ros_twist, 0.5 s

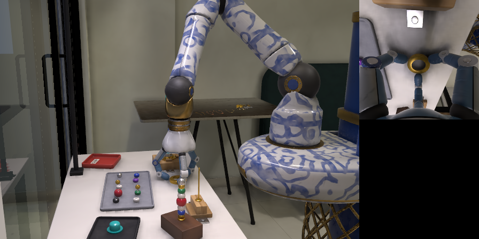R 397 3 3, 0 -1 -100, -90 44 -1, 46, tips 0 -34 134, 28 12 131, -26 13 130. Base. Camera 550 915 385, -16 -96 -22, -99 17 0

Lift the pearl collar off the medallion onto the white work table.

twist: {linear: {x: 0.009, y: -0.086, z: 0.105}, angular: {x: 0.00, y: 0.00, z: 0.00}}
gripper: {position: 0.050}
thumb: {thumb_x: 0.000, thumb_y: 0.002, thumb_z: 0.001}
index: {index_x: 0.004, index_y: 0.008, index_z: 0.007}
middle: {middle_x: -0.007, middle_y: 0.006, middle_z: 0.008}
cmd_vel: {linear: {x: 0.000, y: 0.000}, angular: {z: 0.000}}
